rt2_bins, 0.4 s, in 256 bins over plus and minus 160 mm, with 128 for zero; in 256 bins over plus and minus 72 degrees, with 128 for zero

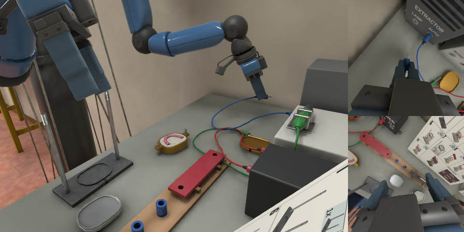R 457 -225 259, 42 5 -91, 68 -68 27, 94. L 538 321 92, 38 21 -90, 47 -88 0, 14. Base. Camera 737 -407 354, -55 72 -42, 80 59 -4

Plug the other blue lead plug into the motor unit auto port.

0 128 128 128 128 128 128 0 151 75 126 128 128 100 254 128 128 128
